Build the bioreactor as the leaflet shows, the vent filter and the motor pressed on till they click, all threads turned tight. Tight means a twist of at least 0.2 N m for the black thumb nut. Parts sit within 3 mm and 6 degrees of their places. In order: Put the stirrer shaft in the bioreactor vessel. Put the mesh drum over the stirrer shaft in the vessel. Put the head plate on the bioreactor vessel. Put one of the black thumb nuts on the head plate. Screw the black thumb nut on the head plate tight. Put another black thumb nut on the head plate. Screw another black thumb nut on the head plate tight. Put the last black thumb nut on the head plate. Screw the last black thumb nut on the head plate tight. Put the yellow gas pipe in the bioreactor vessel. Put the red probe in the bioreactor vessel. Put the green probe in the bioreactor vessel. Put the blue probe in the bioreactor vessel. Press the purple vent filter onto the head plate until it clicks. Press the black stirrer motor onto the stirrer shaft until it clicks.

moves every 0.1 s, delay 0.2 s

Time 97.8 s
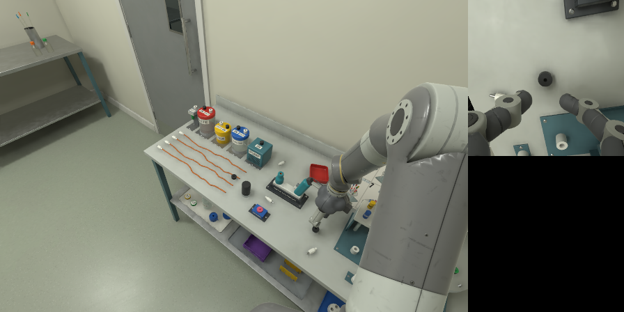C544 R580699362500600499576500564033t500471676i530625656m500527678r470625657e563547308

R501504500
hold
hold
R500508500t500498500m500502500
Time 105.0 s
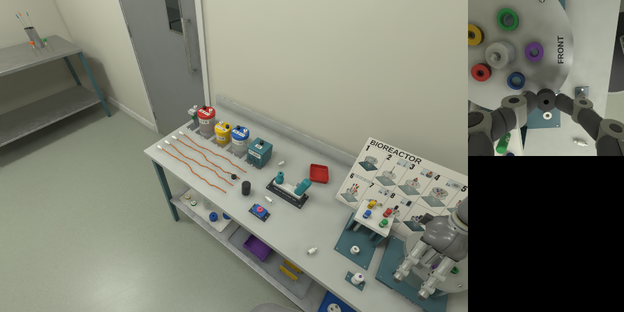C544 R637676320500600498430498429019t500478675i530624658m500520677r470626656e604546251

R500503500500504500500
R500501500500523500500
R500501500500543500500
R500501500500552500500
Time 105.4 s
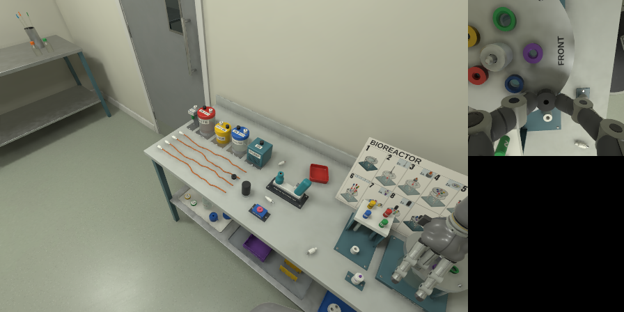C544 R637677320500600498428498431019t500478675i530624658m500520677r470626656e604546251

R500501500500553500500
R500501500500553500500
R500501500500553500500
R500501500500553500500e492495509
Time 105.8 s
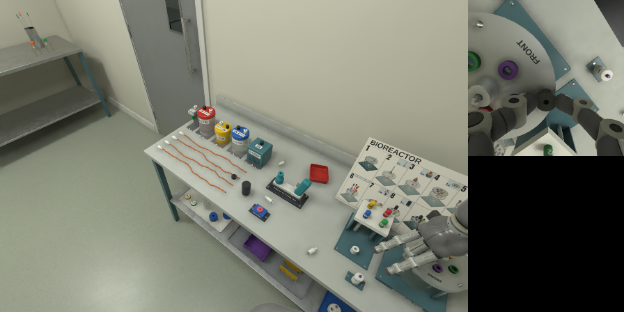C544 R637677320498600499400498497019t500478675i530624658m500520677r470626656e600544256

R500501500500553500500
R500501499500553500500
R500501499500553500500
R500501500500552500500
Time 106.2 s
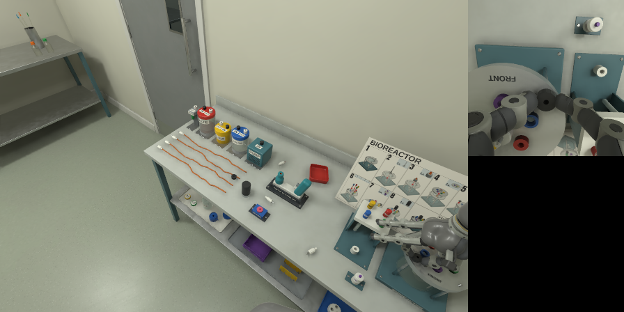C544 R637677320498600501430498571019t500478675i530624658m500520677r470626656e596541260

R500501500499552500500
R500501500499553500500
R500501500500553499500e491497509
R500501500500552499500
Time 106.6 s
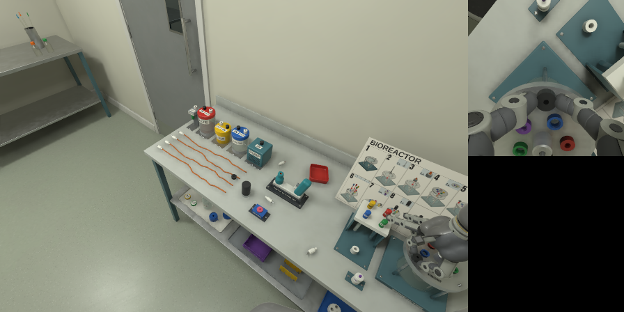C544 R637677319499600502504499600019t500478675i530624658m500520677r470626656e591539266

R499501500500552500500
R499501500500553500500
R500501500500553500500
R500501500500552500500
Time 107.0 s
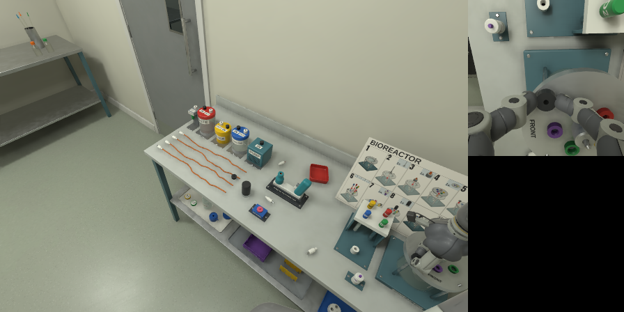C544 R637677319501600502582499557019t500478675i530624658m500520677r470626656e586537271

R500501500500552500500
R499501500500553500500
R500501500500553500500e494501510
R500501501499553500500
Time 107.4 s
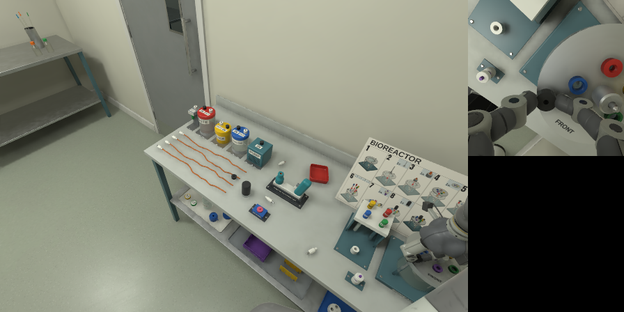C544 R637677319502600501599499489019t500478675i530624658m500520677r470626656e583537275

R500501501499553500500
R500501501500552500500
R500501500500553500500
R500501500500555500500
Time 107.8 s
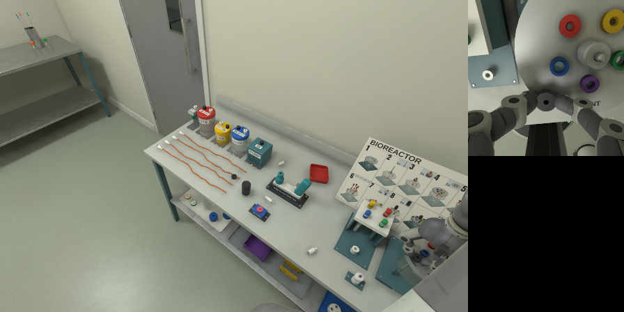C544 R637677319501600499559498419019t500478675i530624658m500520677r470626656e579537281

R500501501500555499500e494502511
R500501501500555499500
R500501500500555500500
R500501501500554500500
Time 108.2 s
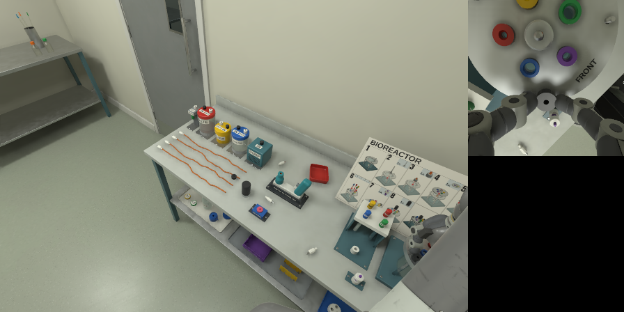C544 R637678319501600498469499405019t500478675i530624658m500520677r470626656e575538287

R500501500500544500500
R500501500500530500500
R500501500500522500500
R500501500500521500500
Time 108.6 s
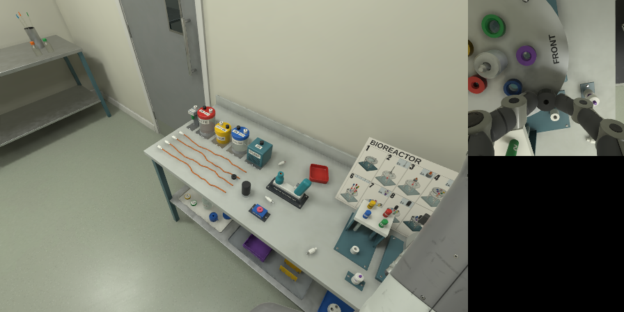C544 R637678319500600498416499445019t500478675i530624658m500520677r470626656e573539291

R500501500500521500500e494505512
R500501500500515500500e491506515
R500501500500506500500
hold
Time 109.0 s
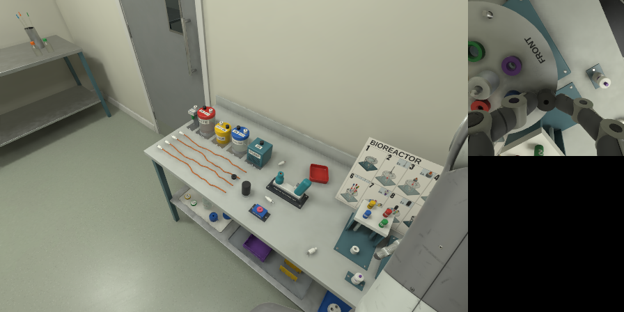C544 R637678320499600499403499477019t500478675i530624658m500520677r470626656e571540295

hold
Rt500512496m500481493
R500500500500495500500t500503499i500501500m500494499e498501503
R499499499501475500500t500499500i500501500m500501500
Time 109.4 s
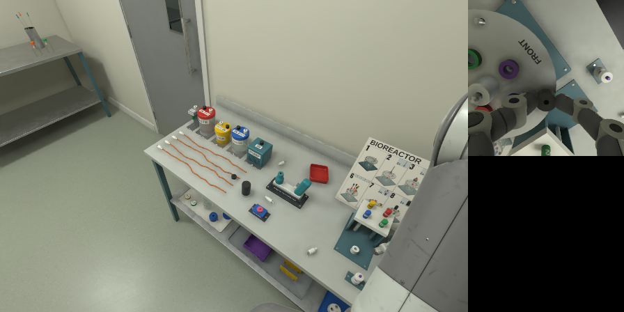C544 R637678320499600499401499483019t500478675i530624658m500520677r470626656e569541297

R499498499501454499500t500498500m500502500
R500497498501445499500t500497500m500503500
R500496499501444500500i500499501m500503500
R500496500500445500500t500498500
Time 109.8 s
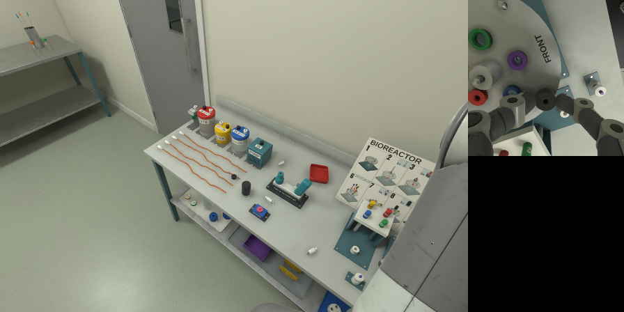C544 R637677319500600499414499448023t500475675i530625657m500522677r470626656e570540295

R500496500500446500500
R500498500500446500500m500501500
R501499500500446500500t500498500m500502500r500499501
R501500500500447501500e511498486
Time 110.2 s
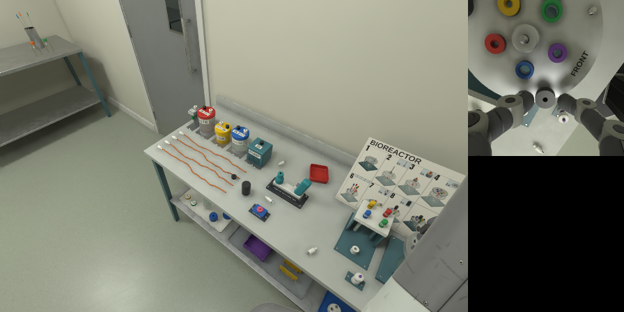C544 R637675319500600500494500400029t500473675i530624657m500525677r470626656e574537286

R500500500500447501500m500502500
R500500500501447500500t500499500i500500499
R500500501501447500500
R500500500500447500500i500501499
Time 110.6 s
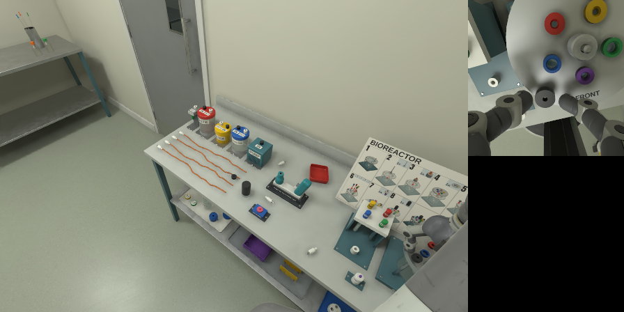C544 R637675319500600499562500422032t500471675i530624657m500526678r470625656e577537282

R500500500500447500500
R500500500500447500500t500499500i500503497
R500500500500447500500i500504496
R500500501500447501500
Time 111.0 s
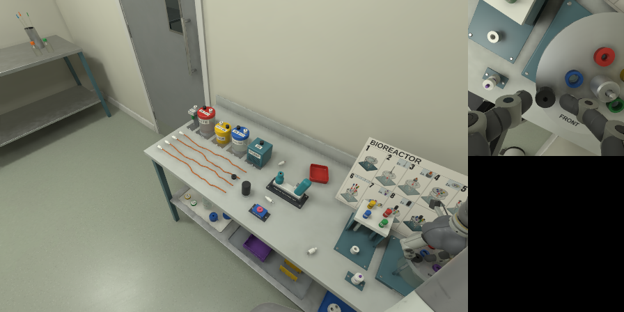C544 R637675319500600500600500493033t500471675i530621660m500527678r470625656e580537278

R500500501500447501500
R500500500500446500500
R499500500500447500500e508501488
R499500500500447500500
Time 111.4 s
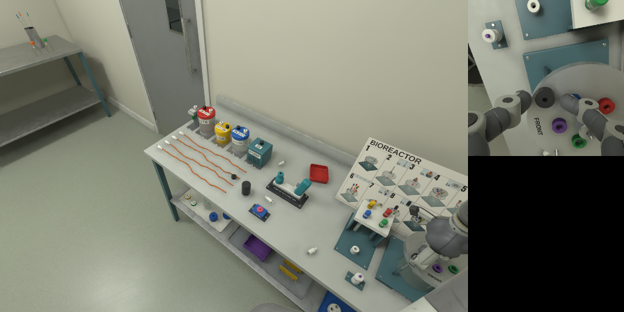C544 R637675320500600500572500569034t500470676i530621660m500527678r470625656e583537274

R500500499500447500500
R500500500500447500500
R500500500500447500500
R500500500500447500500
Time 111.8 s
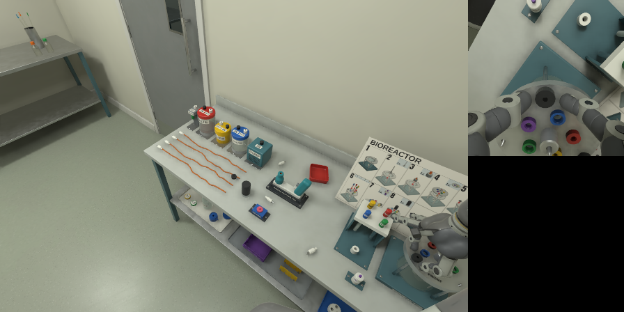C544 R637675319500600500498500600034t500470676i530621660m500527678r470625656e587537269

R499500500500447500500
R499500500500446500500
R500500499500447500500e512504487
R501500499500447500500
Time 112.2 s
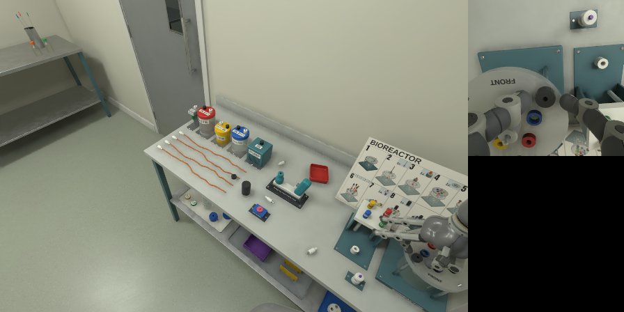C544 R637675320500600500425500566034t500470676i530621660m500527678r470625657e590538265

R500502499500447500500
R499503500500447500500
R500503500500457500500
R501502499500472500500
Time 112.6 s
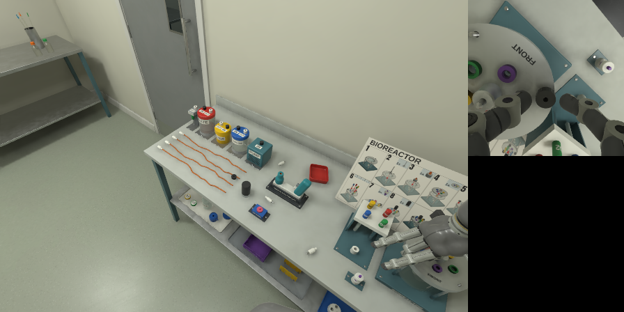C544 R637676319500600500401500488034t500470676i530621660m500527678r470625657e595540259

R500501500500480500500
R500502501500482500500t500499501e508505494
R499503500499482501500e518513482
R500503499499482501500t500498501e531524467
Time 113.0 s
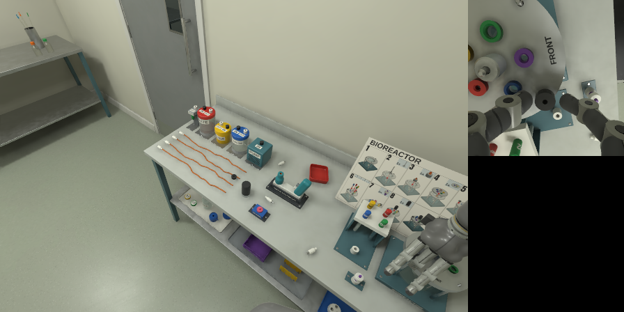C544 R637677319500600500419501441033t500471675i530621660m500527678r470625657e598542256

R502501500500488500500e526521470
hold
hold
R499500501500500500500
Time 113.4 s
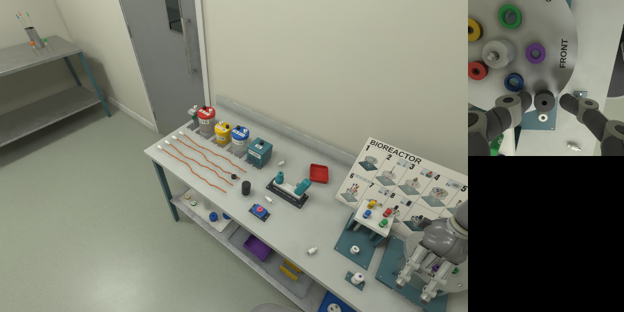C544 R637677319500600500436500423033t500470676i530621660m500527678r470625657e607549246

R500500499
Rt500507500i500503497m500493501
Rm500491501
hold
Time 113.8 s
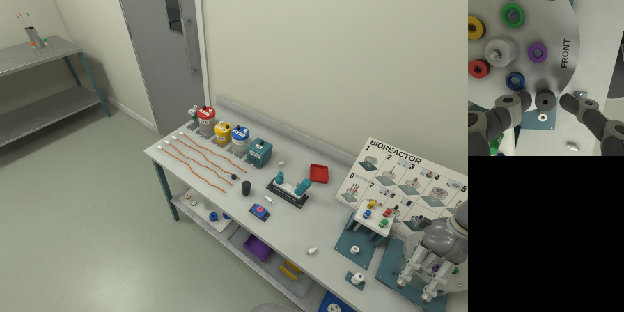C544 R637677319500600500437500422034t500470676i530621660m500527678r470625657e608549245

Rt500504500
Rt500505499m500496499
Rt500507499m500494498
Rt500508498m500493497
Rt500509497m500491496
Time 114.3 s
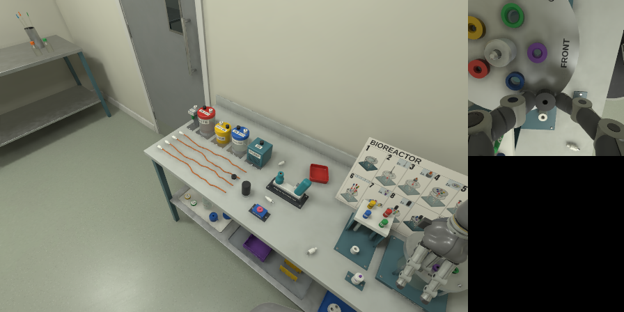C544 R637677319500600500437500422021t500476677i530620661m500520679r470625657e608549245

Rt500510496m500490495
Rm500488495
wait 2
R499499499500522500500
R499499500500544500500
R499500500500551500500e485487517
R499500500500552500500
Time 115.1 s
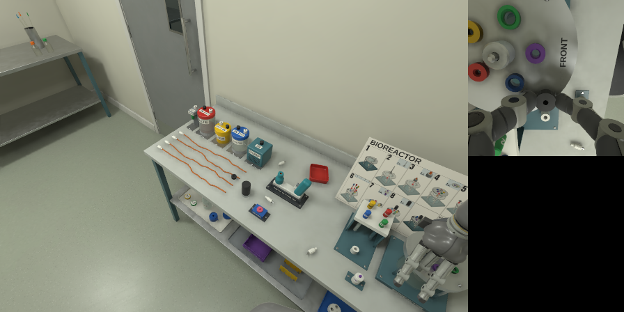C544 R637677319500600500427500432020t500477676i530620661m500520678r470625657e607549246

R499499500500553500500
R500499500500554500500
R499499500500554500500
R499499500500553500500
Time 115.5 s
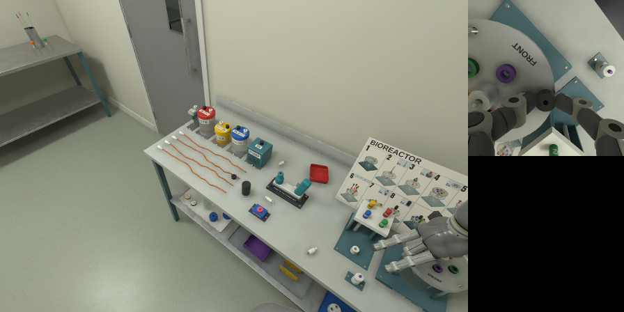C544 R637677319500600500400500505020t500477676i530620661m500520678r470625657e601544253

R500499500500553500500
R500499501499553500500
R500499501499554500500
R500499500500554499500t500501500i500501499m500497500
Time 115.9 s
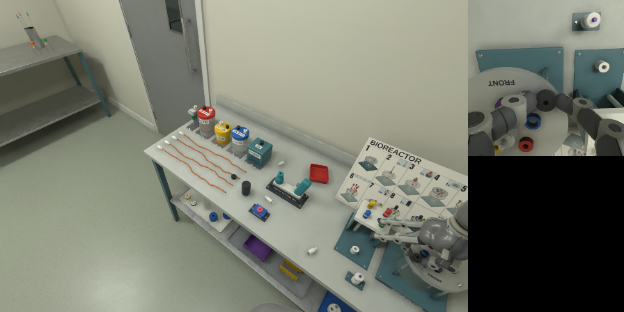C544 R637677319500600500436500577020t500477676i530620661m500520678r470625657e596541259

R500499500500553499500m500495500
R500499500500553500500m500493500e493497509
R501500500500553500500m500491499
R501500500500553500500t500504499m500489498
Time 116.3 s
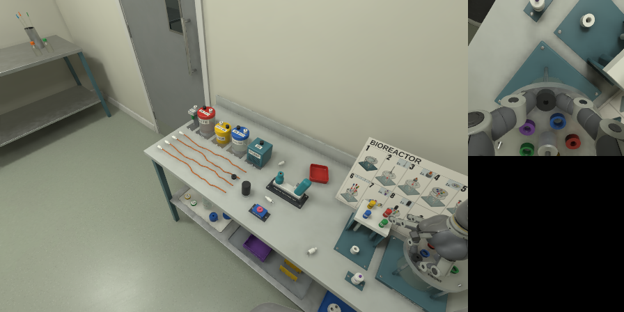C544 R637677319500600500514500599022t500476676i530618662m500521679r470625657e591539266

R500500500500553500500t500506498m500488496
R499500499500553500500
R499500499500554500500
R499500499500554500500t500502499i500501499m500499498e493499508
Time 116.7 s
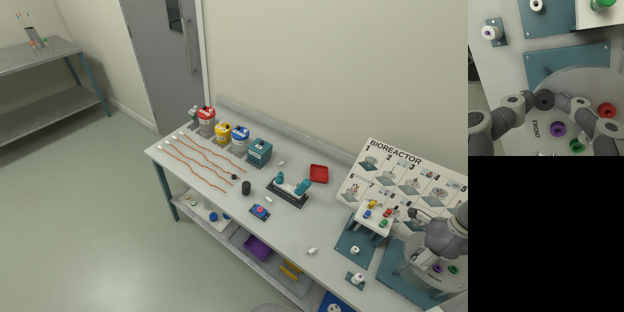C544 R637677319500600500583500556021t500475677i530618663m500519680r470625657e588538270

R499500500499553500500t500504499m500499497
R499500500499553500500t500506498
R500499500500553499500t500507497m500496496
R500499499500553499500t500508497m500493496
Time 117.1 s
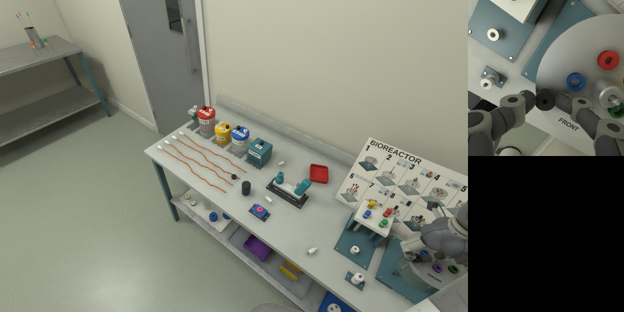C544 R637677319500600500597500476022t500475676i530616664m500521679r470625657e585538275

R500499499500553500500t500508497m500490497e494500507
R500499500500553500500
R500499499500553500500
R500499500500553500500
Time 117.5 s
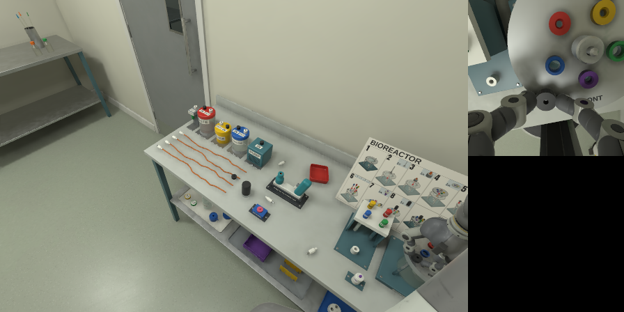C544 R637677319500600500548500412021t500477676i530615665m500521677r470625657e581537279

R500499500500554500500t500501500i500501499m500497501
R499499500499554500500m500495501
R499499500499553500500t500502500m500492501e492501510
R500500500500548499500t500504499m500490500
